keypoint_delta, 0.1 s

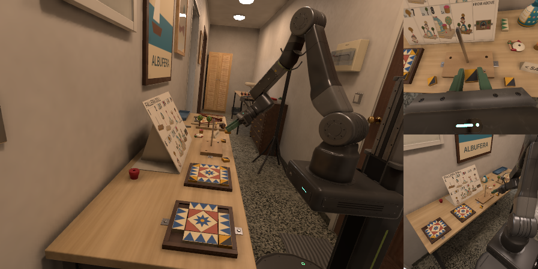R 165 274 1040, -75 65 -5, -3 4 100, 29. Camera 389, 3 29 96, 100 -9 0

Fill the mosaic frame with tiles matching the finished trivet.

R508498454508505507507505450
